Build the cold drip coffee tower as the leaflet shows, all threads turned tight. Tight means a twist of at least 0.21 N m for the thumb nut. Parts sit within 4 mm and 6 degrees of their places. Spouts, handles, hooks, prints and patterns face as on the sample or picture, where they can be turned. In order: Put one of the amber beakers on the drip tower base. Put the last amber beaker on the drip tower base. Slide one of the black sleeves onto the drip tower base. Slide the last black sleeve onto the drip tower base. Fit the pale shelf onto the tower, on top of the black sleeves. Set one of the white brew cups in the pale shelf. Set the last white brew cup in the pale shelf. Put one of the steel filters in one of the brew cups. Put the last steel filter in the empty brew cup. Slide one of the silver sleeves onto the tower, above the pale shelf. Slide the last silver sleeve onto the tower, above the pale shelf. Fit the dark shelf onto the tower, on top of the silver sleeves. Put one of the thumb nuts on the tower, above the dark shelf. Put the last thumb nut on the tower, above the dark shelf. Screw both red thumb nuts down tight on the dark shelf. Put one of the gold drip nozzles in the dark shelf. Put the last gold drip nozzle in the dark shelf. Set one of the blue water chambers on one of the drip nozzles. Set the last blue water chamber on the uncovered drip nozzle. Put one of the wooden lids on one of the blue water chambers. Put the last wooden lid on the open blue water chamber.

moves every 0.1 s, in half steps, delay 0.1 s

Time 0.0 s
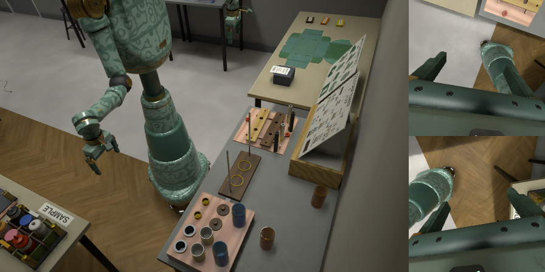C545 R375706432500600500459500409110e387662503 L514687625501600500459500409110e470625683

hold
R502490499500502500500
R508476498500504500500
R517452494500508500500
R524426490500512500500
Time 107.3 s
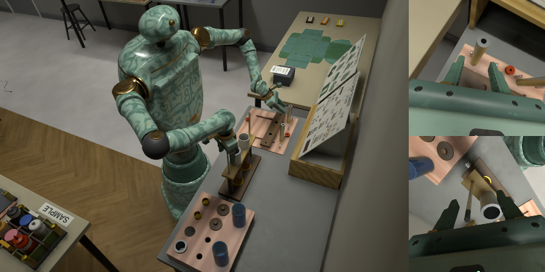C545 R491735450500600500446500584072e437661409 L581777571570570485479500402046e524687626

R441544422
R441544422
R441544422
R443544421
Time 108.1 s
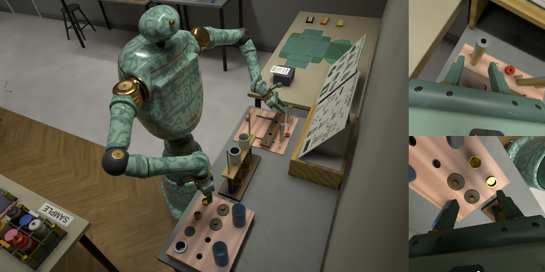C545 R464756414499600501446499584072e401668400 L581777571570570485479500402046e524687626

R443544421
R443544421
R441544422
R441546422
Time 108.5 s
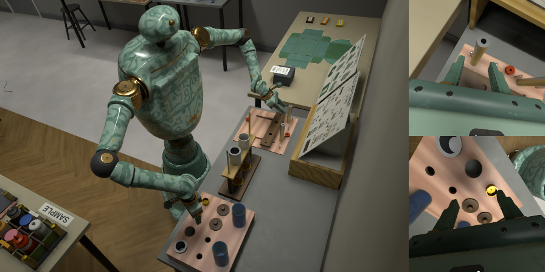C545 R453764398499600501446499584072e393670401 L581777571570570485479500402046e524687626

R444548425
R447552430
R453552438497500499500
R470546459e514516502
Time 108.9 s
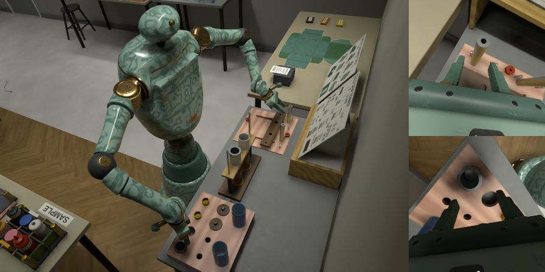C545 R440776382499600501446499584072e389674402 L581777571570570485479500402046e524687626

R487536482
R497518495
hold
hold
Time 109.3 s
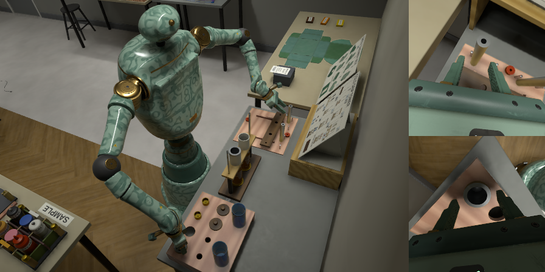C545 R438782378500600500446500584072e392677402 L581777571570570485479500402046e524687626

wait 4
R501500502
hold
hold
hold
R498512501
R498524501502500499500
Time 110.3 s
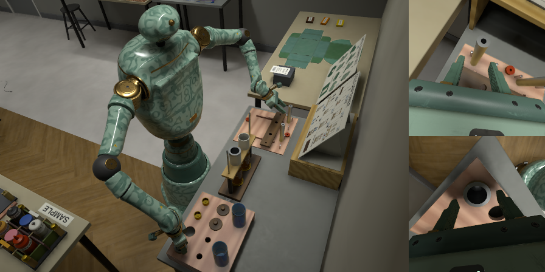C545 R438783378500600500446500584072e392678402 L581777571570570485479500402046e524687626

R498526501
R498522501
R498512501
hold
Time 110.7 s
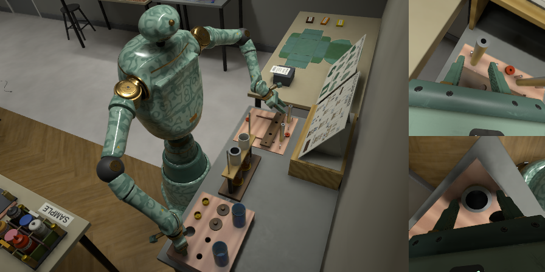C545 R438788378500600501446499584072e394680403 L581777571570570485479500402046e524687626

hold
R499500498500500500460
R499500498500500500460
R500498500500500500460
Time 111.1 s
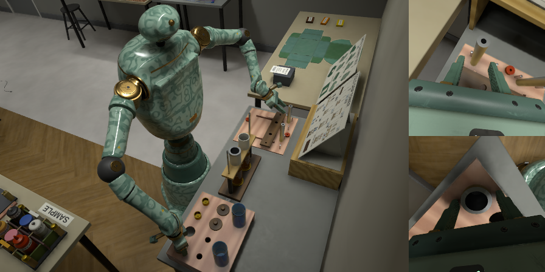C545 R438788378500600501446500584056e394681403 L581777571570570485479500402046e524687626

R500498500500500500490
R498500501500500500490
R499500503500500500490
hold
R500498500
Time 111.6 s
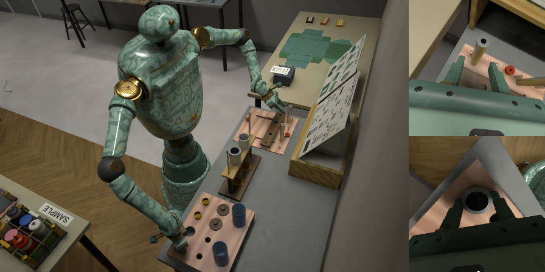C545 R438788379500600501446500584055e394681403 L581777571570570485479500402046e524687626

hold
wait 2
R500484500 L512510496
R503464501 L526524494
R503436501 L538536490
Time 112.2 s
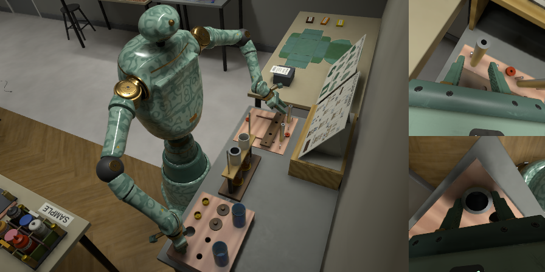C545 R438784378500600500446500584055e392678402 L584780570570570485479500402046e525689623

R500416504 L542540490
R505416520 L534532492
R513426538 L521520496500500500460
R522436561 L510510497500500500460
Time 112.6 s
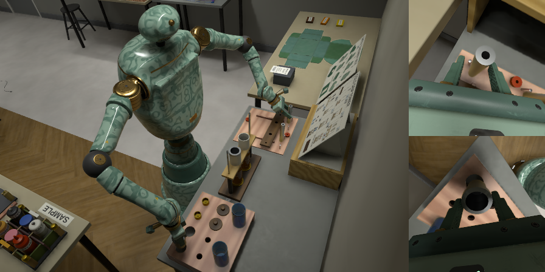C545 R439769381500600500446500584055e386671402 L591787569570570485479500402046e526694618

R528444578 L502504499500500500460
R530450588 L498500501500500500490
R533456593 L498500501500500500490
R533458593 L501500502501498502490
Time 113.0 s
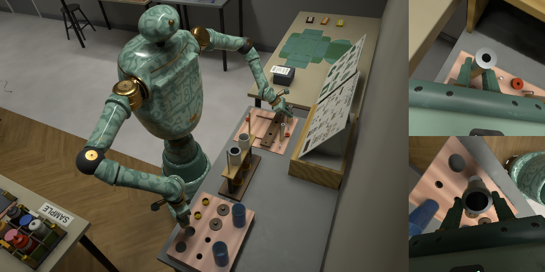C545 R446756401500600500446500584055e382667402 L592788568570570485479500402020e526695616

R533460593
R533460593e538488492 L498500501500500500500
R535460592e549486491
R537460591e555496493
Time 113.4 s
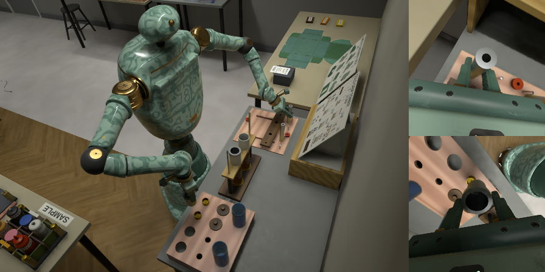C545 R452748419500600500446500584055e387665401 L592788568570570486480500402020e526695616

R540460589e564498495
R546460587e580496498
R551460584e590488502
R556460580e597492510
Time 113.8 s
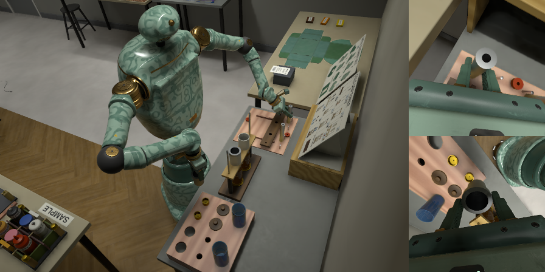C545 R462739438500600500446500584055e401664400 L592788568570570486480500402020e526695616

R561460577e598492516
R565460572
R568462569
R572462567
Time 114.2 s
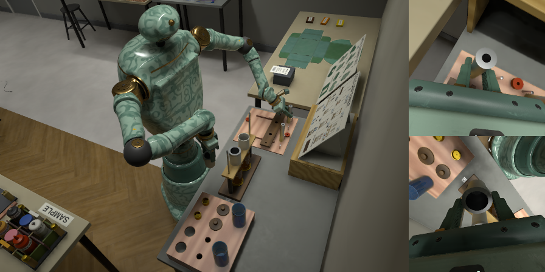C545 R476731455500600500446500584055e423661403 L592788568569570486480500402020e526695616

R573462566
R573462566
R573462566
R573464566
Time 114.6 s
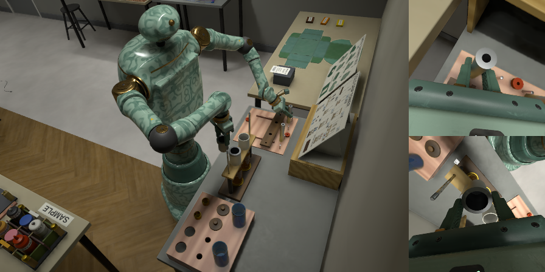C545 R492722469499600500446500584055e444658413 L592788568569571486480500402020e526695616

R573468566
R571480561
R564494555
R551518544
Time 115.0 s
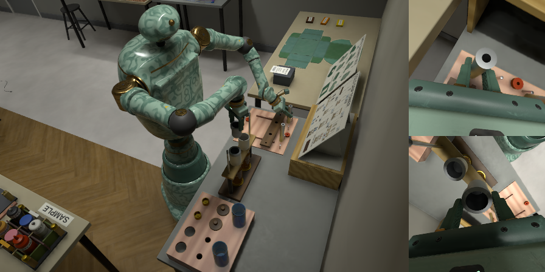C545 R509717485499600500446499584055e462655431 L592788568569571485480500402020e526695616

R535536529
R518542513
R505536502
R499520498
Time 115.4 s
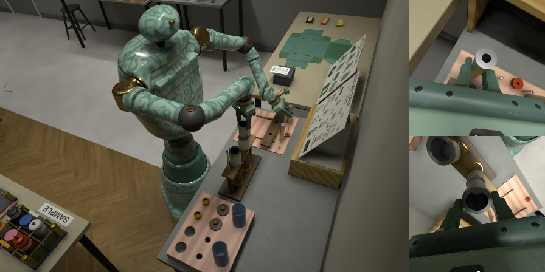C545 R514725489500600500446500584055e466660436 L592788568569571485479500402020e526695616

hold
hold
R500500500
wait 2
R497502499
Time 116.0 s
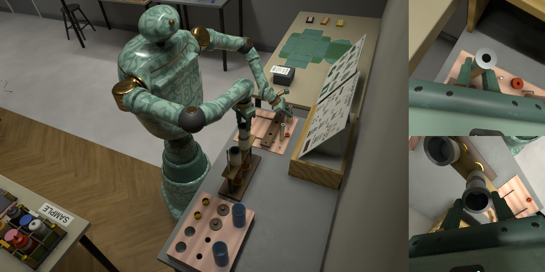C545 R514726489500600500446500584055e466661436 L592788568569571486480500402020e526695616

R496506497
R498516496
R499526498
R498536501
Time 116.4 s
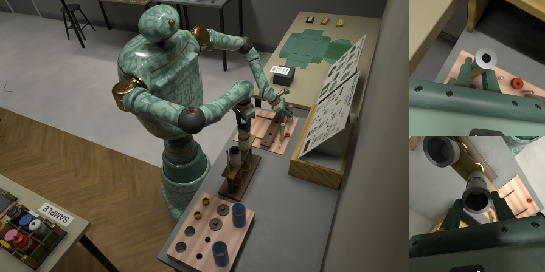C545 R514729488500600500446500584055e466663436 L592788568569571486480500402020e526695616

R498544501
R500546500
R500542500
R498530501
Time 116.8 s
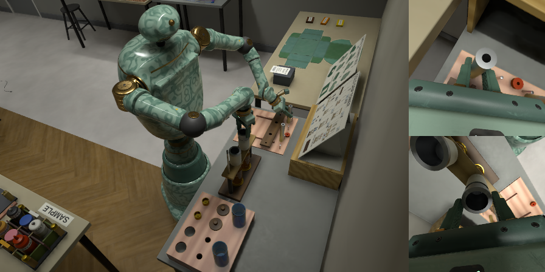C545 R514737489500600500446500584055e466667436 L592788568569571485480500402020e526695616

R498516501
R500506500
R500502500
hold
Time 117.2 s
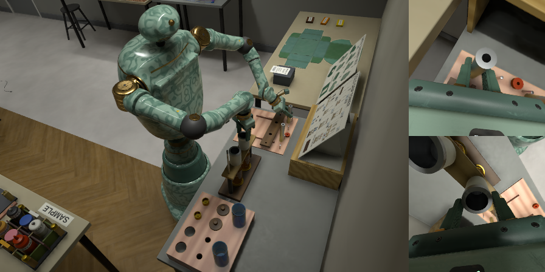C545 R514742489500600500446500584055e466670437 L592788568569571485480500402020e526695616

hold
R499500503 L500484500
R499500503500500500517 L498462496500502500500
L488436486500510500500e505454529
R498496501 L475416472500518500500e503442537
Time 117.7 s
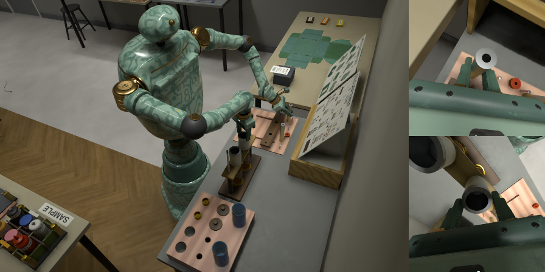C545 R514742489500600500446500584062e466670437 L592784568569571485479500402020e527692618

R498482501 L462414459500526500500
R498468496500498500500 L453422452500532500500
R492458475500492500500 L451428446500536500500
R482454451500486500500 L449432443498538501500
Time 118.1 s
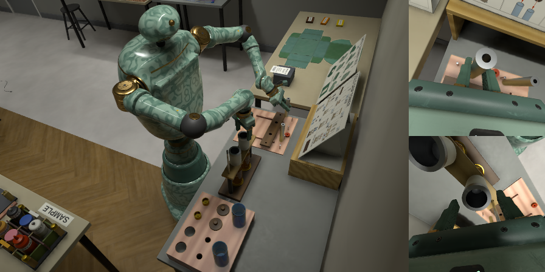C545 R514737488500600500445500583072e465666435 L583765559564571471459501409020e526679627

R474460426500478500500 L447434444498540501500
R468468413500472500500 L445434445500540500500
R468474409500466500500 L444436443500540500500
R468478409501464502500 L444438443498540501500
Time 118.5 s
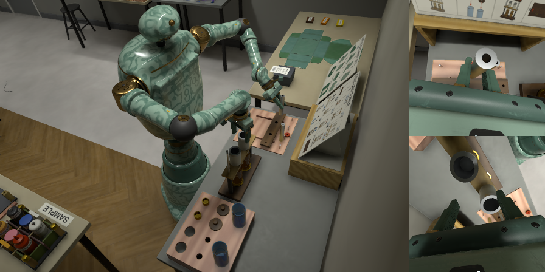C545 R509730474500600500433500574072e457660425 L573752548555571456437501423020e524674631

R466480410499464503500 L445436445498538501500
R462480411498464501500 L445436447500538500500
R459480413500462500500 L445436447500538500500
R453480416500462500500 L444436445498538501500
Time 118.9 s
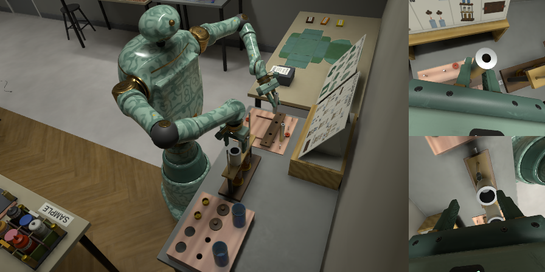C545 R502725454500600500415500553072e444654413 L561738536539571442417500444020e523669632

R449480420498464501500 L444436445498540501500
R442482424499464503500 L445436447500540500500
R437480428501464502500 L445436449500538500500e521482479
R433480433500464500500 L444436450500538500500
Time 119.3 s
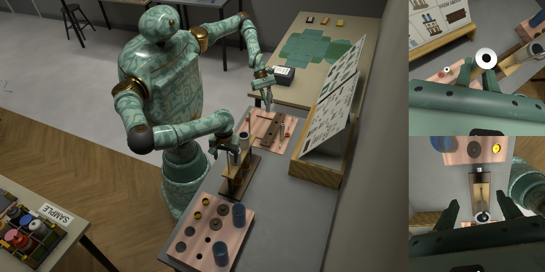C545 R490721436500600500404500527072e427650405 L548725525520571433404500471020e526667631

R427482436498462501500 L444436450500538500500
R425482439498462501500 L441438449498538501500
R422482443499464503500 L440436447498536501500
R420482444499464503500 L440436447500532500500
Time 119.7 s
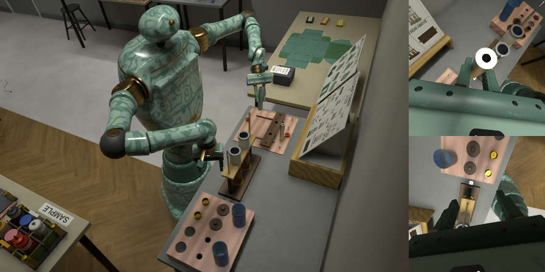C545 R475717422500600500400500498072e407648401 L536711514501571430400500500020e531663624

R420484444500464500500 L444450450501526502500
R419486442500466500500 L453468456500518500500
R423494445499472503500 L471494474498510501500
R433504451499480503500 L488514490498504501500e505500488
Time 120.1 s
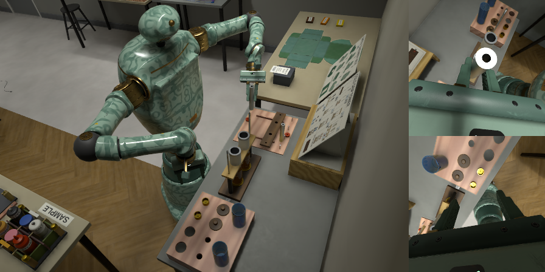C545 R455713408500600501405500469072e381651403 L523700502486572432402500521020e538660611

R457514468498488501500 L497516499
R481520485498494501500
R493514495
hold
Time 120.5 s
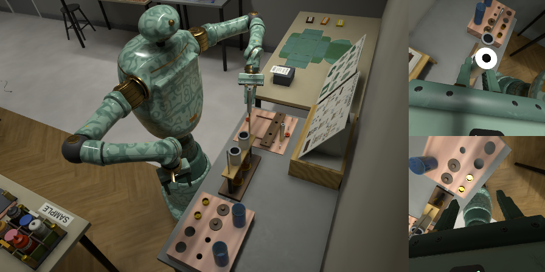C545 R447716402500600501408500461072e376654404 L522703502485571431402500521020e538660611

hold
hold
R500500500
hold
L499500503
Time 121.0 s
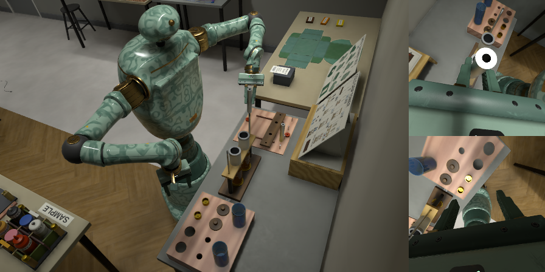C545 R447717402499600500408499461072e376654404 L522703502485571431402500521020e538660611

L499502503
L499506503
L499510503
L498510501
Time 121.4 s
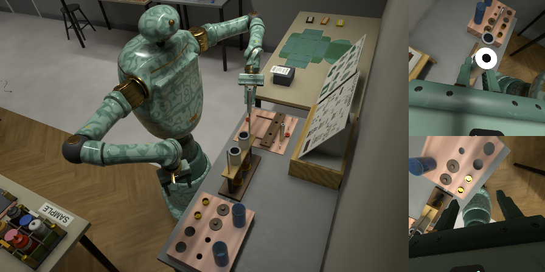C545 R447717402499600500408499461072e376654404 L522704502485571432402500521020e538661611

L500510500499502498500
L500510500
L498508501500500500500
L498504501
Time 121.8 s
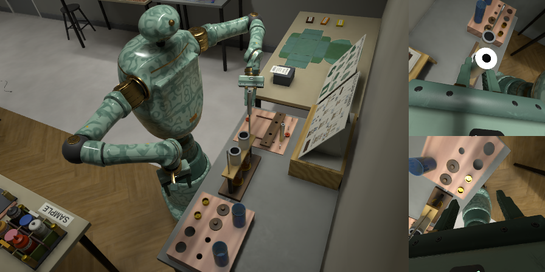C545 R447717402499600500408499461072e376654404 L522706502485571431402501522020e538661611

hold
hold
L500516500
L501538502
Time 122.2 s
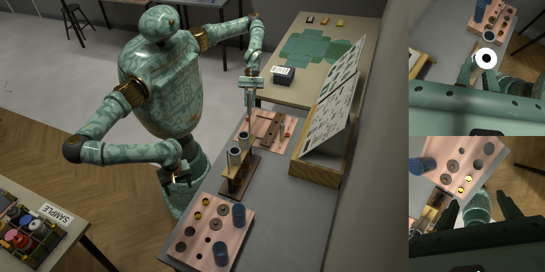C545 R447717402499600500408499461072e376654404 L522707502485571431402501522020e538662611

L499560503
L498578501
L500586500
L499588503
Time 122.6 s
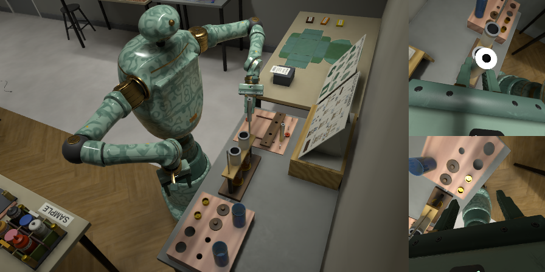C545 R447717402499600500408499461072e376654404 L522719502485571431402500522020e538668610

L499588503
L499584503
L499566503
L500546500
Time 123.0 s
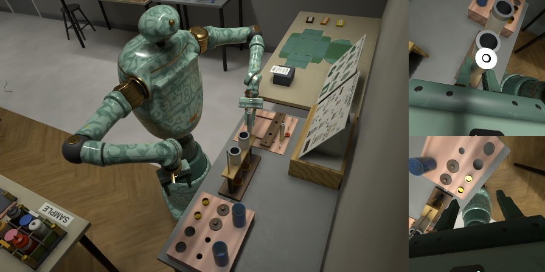C545 R447717402499600500408499461072e376654404 L522741502485571431402500522020e538679607

L498522501
L498504501
hold
hold
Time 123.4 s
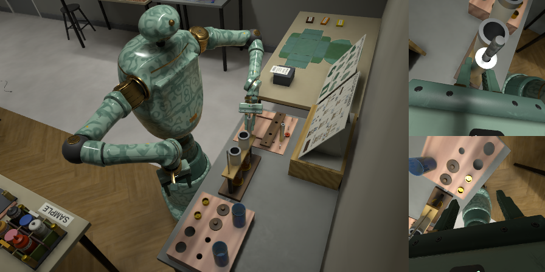C545 R447717402499600500408499461072e376654404 L522745502485571431402501522020e537680607

L500500500498500501518
hold
hold
hold
L501492506
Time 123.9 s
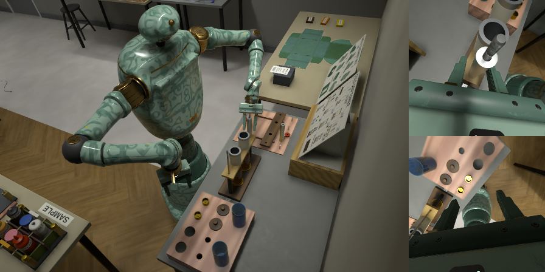C545 R447717402499600500408499461072e376654404 L522745502485571431402500522038e537681607

L502482517502500499500
L507466532
L512450546
L521462555500500500508
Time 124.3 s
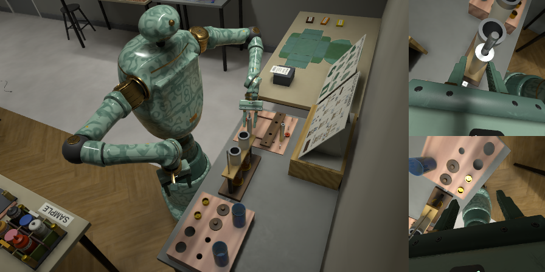C545 R447717402499600500408499461072e376654404 L523740507485571431402501522038e535675614

L537492555501498502500
L554522554501494502500
L567544554500490500500
L572558554500486500500
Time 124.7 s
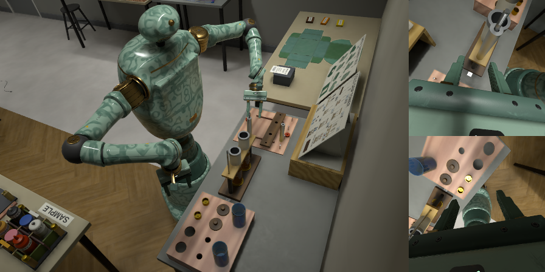C545 R447717402499600500408500461072e376654404 L533740519487571431402500518046e531672623

L573562553500486500500
L574564550499488498500
L574566550499488498500
L573568548500486500500
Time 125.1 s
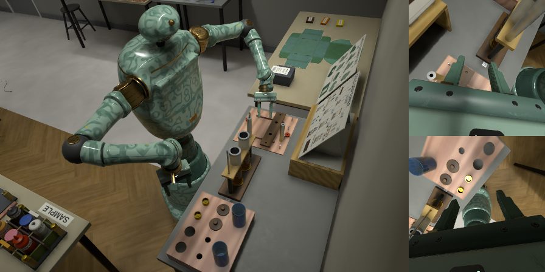C545 R447717402499600500408500461072e376654404 L549754530494571430400500509046e528677625

L572568546500486500500e498534487
L571568543501488497500e503540479
L565568532501490497500e496552475
L548560516500492500500e495558471
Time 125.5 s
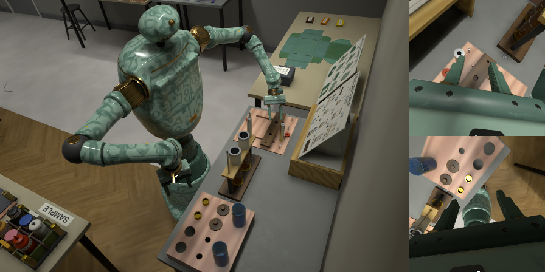C545 R447717402499600500408500461072e376654404 L563767538500570429400500500046e528683622

L526542498500494500500e495546476
L509524491e496528484
L501510493
hold
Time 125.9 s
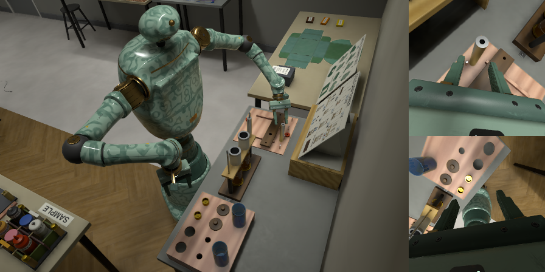C545 R447717402499600500408499461072e376654404 L571777540503570429400500496046e527693617

hold
hold
hold
L501510488
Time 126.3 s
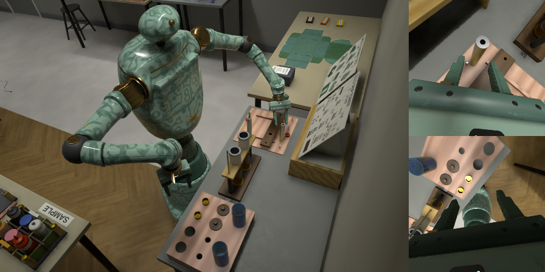C545 R447717402499600500408499461072e376654404 L571777539503570429400500496046e527694617

L501522475e496530478
L500536464499500498500e496540466
L501542457e500540455
L502534463
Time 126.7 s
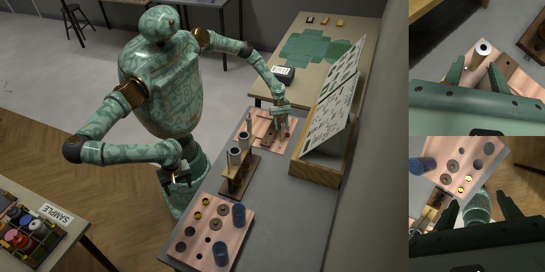C545 R447717402499600500408499461072e376654404 L571784532503570429400500496046e527701609

L500522478
L500508491
hold
hold
